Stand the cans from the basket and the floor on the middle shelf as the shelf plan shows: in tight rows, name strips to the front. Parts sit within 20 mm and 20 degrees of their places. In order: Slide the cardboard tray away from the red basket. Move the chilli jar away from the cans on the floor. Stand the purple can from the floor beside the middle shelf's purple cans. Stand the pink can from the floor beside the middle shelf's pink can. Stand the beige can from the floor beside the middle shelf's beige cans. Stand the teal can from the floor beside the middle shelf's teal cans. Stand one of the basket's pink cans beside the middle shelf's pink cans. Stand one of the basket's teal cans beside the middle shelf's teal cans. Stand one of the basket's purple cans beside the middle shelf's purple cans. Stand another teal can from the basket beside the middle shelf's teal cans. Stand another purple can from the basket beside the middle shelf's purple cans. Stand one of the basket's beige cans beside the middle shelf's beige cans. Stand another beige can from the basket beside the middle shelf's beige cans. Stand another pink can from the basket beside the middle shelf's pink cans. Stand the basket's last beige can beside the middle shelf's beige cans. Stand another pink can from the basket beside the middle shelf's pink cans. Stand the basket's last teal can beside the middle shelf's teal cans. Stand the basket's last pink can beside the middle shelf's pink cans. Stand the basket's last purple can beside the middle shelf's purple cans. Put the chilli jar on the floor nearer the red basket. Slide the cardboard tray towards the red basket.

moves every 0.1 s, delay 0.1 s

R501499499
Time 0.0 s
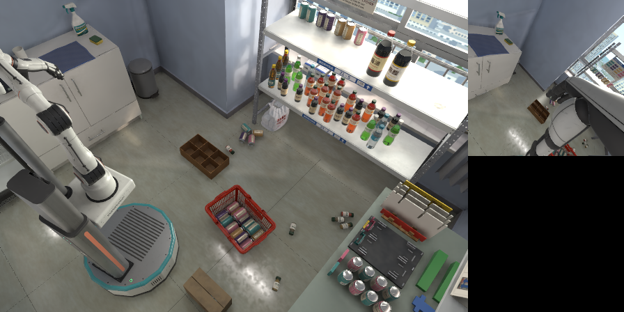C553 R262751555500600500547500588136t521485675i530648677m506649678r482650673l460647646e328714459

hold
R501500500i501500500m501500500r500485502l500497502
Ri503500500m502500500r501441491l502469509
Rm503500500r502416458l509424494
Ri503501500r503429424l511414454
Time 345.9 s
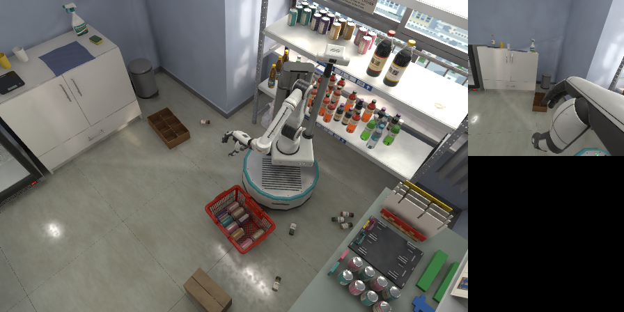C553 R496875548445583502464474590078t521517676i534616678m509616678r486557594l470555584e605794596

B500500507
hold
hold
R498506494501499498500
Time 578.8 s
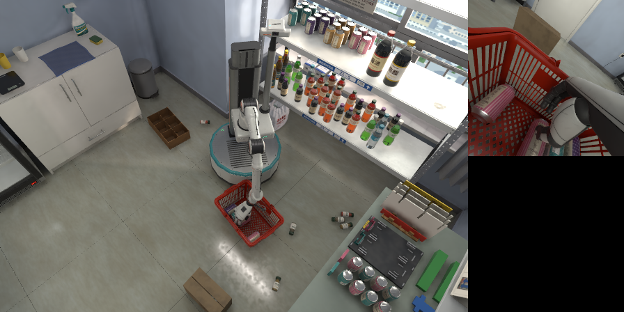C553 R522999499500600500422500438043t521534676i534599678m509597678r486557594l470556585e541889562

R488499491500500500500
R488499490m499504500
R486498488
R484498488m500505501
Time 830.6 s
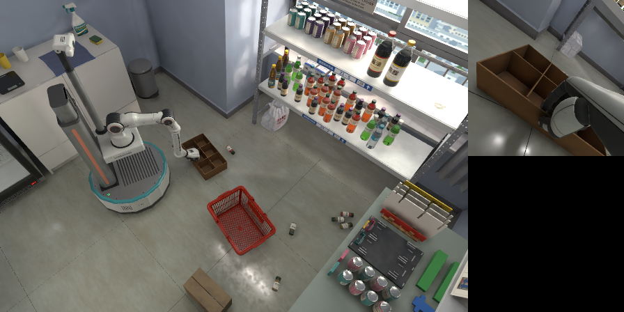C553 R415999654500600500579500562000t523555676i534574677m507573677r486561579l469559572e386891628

R508500492
R506500494
R504500497
R501500499t498527489
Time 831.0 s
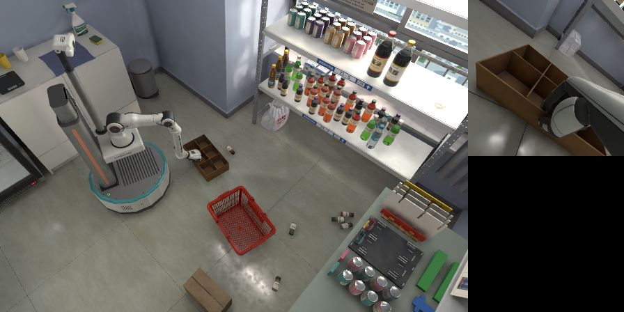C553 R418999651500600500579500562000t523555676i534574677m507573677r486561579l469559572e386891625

hold
hold
R500500501501497500500
R500500502501494500500
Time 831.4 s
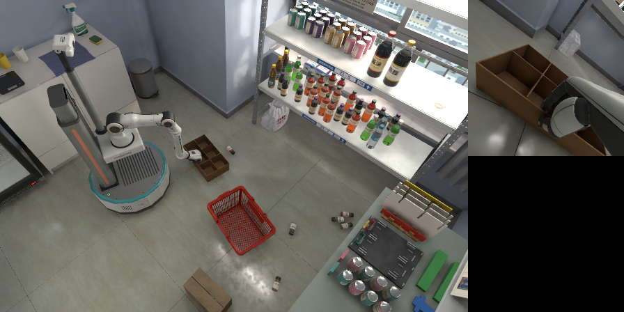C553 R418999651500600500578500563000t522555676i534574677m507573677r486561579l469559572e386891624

R500500502500491500500
R500500503500489500500
R500500503500490500500t497528489i497488495
R500500502500493500500
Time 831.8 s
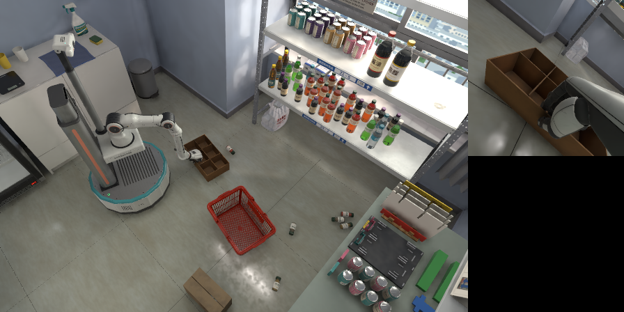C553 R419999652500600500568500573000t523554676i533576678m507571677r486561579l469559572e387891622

Rm501488493
R499500501500498500500
hold
Rt496528488m498490494
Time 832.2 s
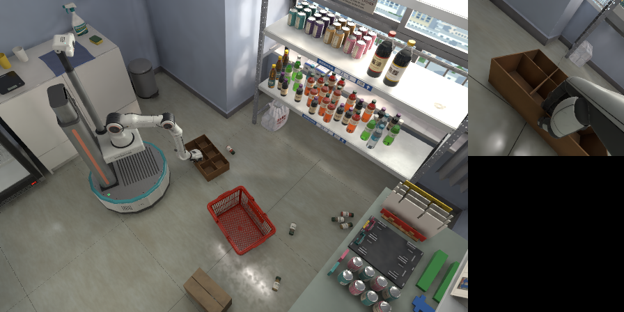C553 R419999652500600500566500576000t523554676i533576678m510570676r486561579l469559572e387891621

Rt496522492i498490496m498492496
R499500501t499507498i499497499m499497499
R499499501t500499500i500501500m501500500
R499500501t500499500i500501500m501501500
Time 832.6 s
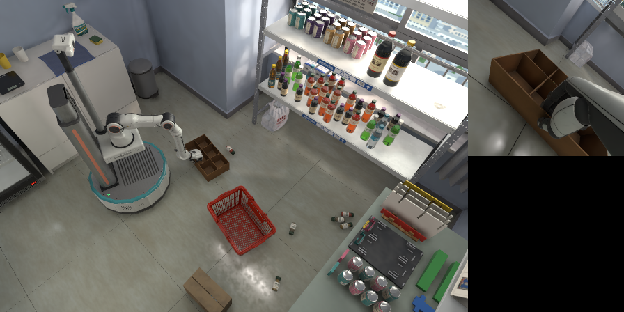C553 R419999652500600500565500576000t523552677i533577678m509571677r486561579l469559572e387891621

R499501501501500500500t500499500i500502500m501502500
R500500500t500499500i500502500m500503500
R500499500t499495500i500506500m500508500r500499502l500499502
Rt499488499i500511500m500517500
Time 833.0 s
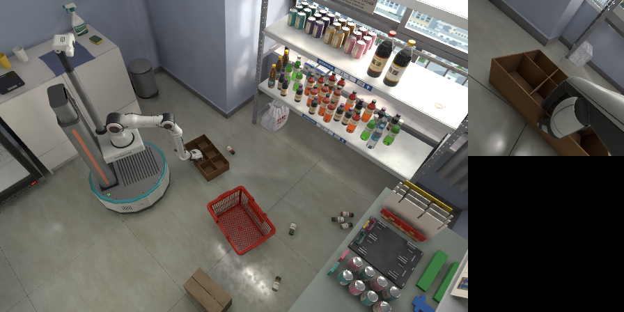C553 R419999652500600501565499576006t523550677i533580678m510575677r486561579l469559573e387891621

Rt498484500i500516500m499520501r500497508l501497507
Rt499483500i500517500m499520501r500498505l501499505
R500497500t499484500i500518500m499518501r500498509l502497505
R500491500m500513500r500499507l501498504
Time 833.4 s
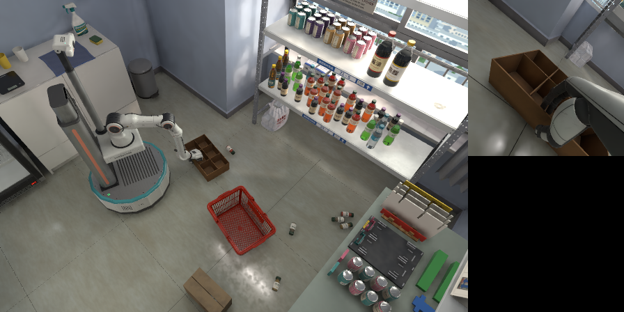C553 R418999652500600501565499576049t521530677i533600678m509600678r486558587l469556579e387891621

R500485500t500495500m500507500r500499506l501498504
R500477500
R500471500i500501500m500501500r500500502l500501502
R501462500t500495500i500507500m500506500
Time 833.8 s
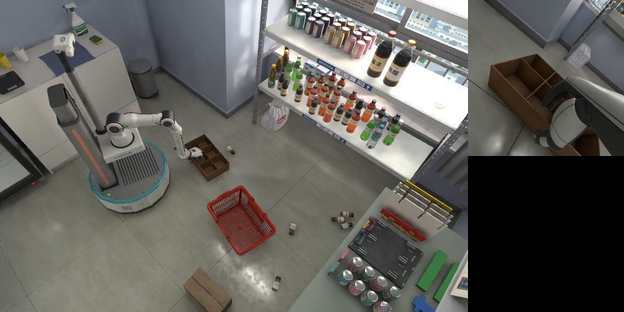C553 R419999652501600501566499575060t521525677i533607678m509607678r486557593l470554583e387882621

R500455500t500489500i500512500m500512500
R500454499t500484500i500516500m500516500l500501501
R498461498t500482500i500517500m500517500
R492473492t500482500i500517500m500517500
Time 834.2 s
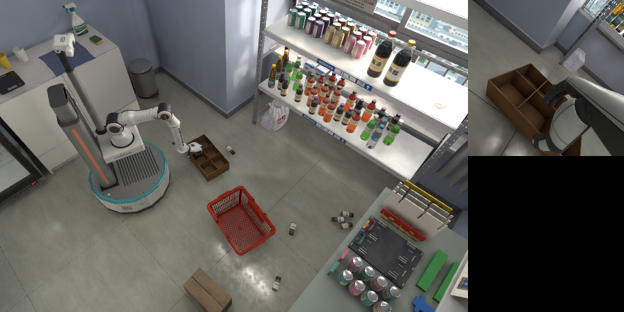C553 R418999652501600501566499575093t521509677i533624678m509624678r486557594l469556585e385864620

R485482486t500486500i500513500m500513500l501500500
R482487483
R483488484
R482489483
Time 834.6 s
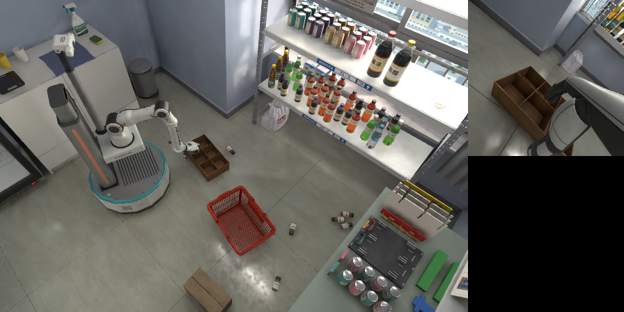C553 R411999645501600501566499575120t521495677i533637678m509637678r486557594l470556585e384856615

R483488483
R483488483
R483488484
R485490486
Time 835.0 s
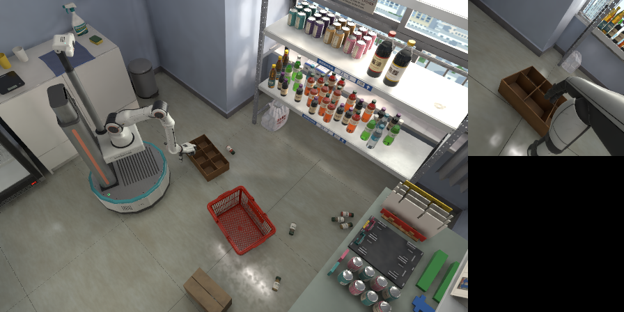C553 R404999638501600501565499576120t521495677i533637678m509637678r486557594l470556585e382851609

R488492488
R493495493
hold
R499500500
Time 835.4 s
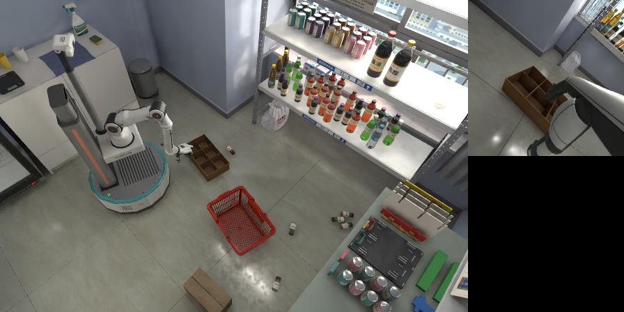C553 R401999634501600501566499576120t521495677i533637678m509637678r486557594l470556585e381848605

hold
hold
R500499500
hold
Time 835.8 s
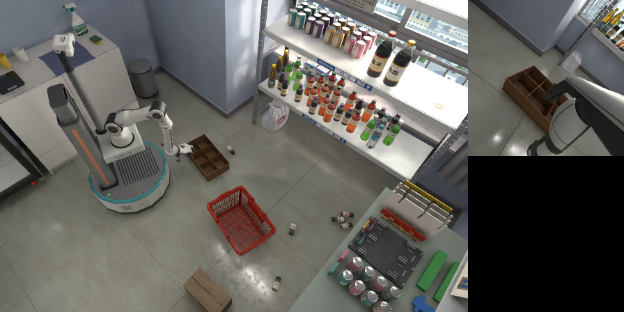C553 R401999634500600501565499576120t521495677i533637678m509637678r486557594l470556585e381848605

hold
hold
hold
hold
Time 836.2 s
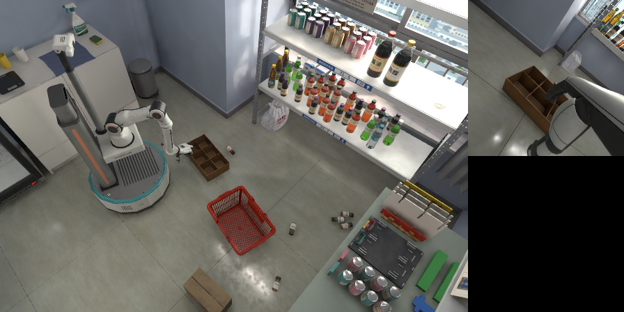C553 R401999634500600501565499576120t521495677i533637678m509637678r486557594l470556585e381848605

done
